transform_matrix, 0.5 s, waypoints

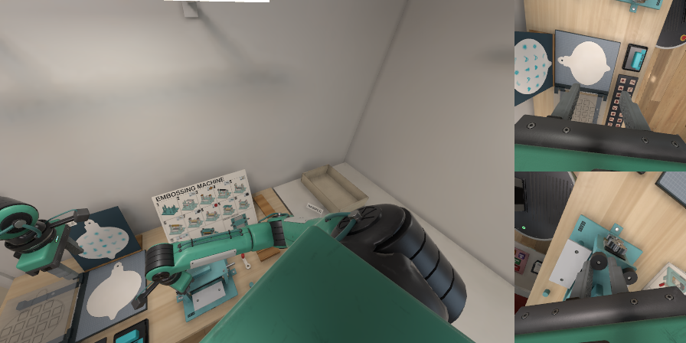R 441 -17 136, 0 -1 -100, 92 38 0, 23. L 608 157 333, 0 0 -100, -95 31 0, 59. Base. Camera 117 -60 843, 54 -52 -66, -69 -73 0
right matrix: -0.383 0.924 -0.001 0.441 0.924 0.383 -0.005 -0.017 -0.004 -0.003 -1.000 0.136; gripper: 0.023
left matrix: -0.308 -0.952 0.003 0.608 -0.952 0.308 0.001 0.157 -0.002 -0.003 -1.000 0.333; gripper: 0.059
base: 0.000 0.000 0.000

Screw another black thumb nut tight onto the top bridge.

right matrix: -0.259 0.966 0.011 0.443 0.966 0.259 0.008 -0.012 0.004 0.012 -1.000 0.139; gripper: 0.033
left matrix: -0.307 -0.952 0.003 0.608 -0.952 0.307 -0.001 0.158 0.000 -0.003 -1.000 0.333
